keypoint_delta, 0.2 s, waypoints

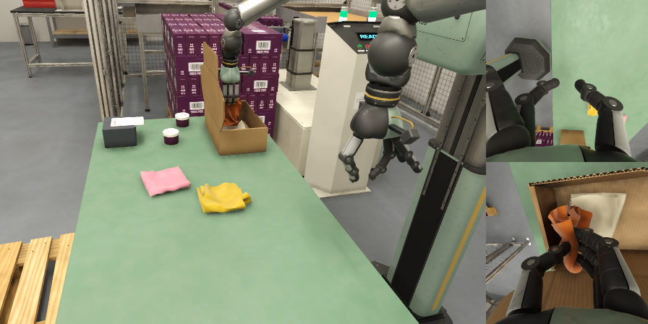R -42 466 1372, -4 99 16, 25 17 -95, 0, tips 0 -3 141, 23 12 147, 0 15 148, -23 12 147. L 256 347 606, 1 100 -1, -96 1 -26, 24, tips 0 22 145, 23 -103 129, 0 -20 147, -23 -102 129. Base. Camera 587, 2 48 88, 100 -4 0

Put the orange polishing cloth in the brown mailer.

R506508481496498507496499507t500503498i500500500m500495498r500500500 L500500499504501502495501500t500500500i500500500m500500500r500500500 B500500500
